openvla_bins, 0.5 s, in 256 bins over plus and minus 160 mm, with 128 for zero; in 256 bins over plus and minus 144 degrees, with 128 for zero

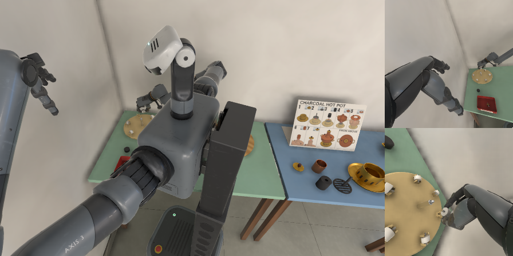R -327 -119 1284, -20 44 88, -97 0 -22, 10, tips 17 27 123, 25 62 125, 6 45 63, -14 43 56. L -372 -89 504, 7 49 87, 48 75 -46, 96, tips 17 13 122, 29 -106 123, 6 -107 125, -18 -107 121. Base. Camera 1678, 5 -73 -68

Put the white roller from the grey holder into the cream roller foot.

94 110 155 128 128 128 0 128 128 128 128 128 128 128 128 128 128 128 128 128 128 128 128 128 128 255 128 128 128 128 128 128 128 128 128 128 128 128 128 128 128
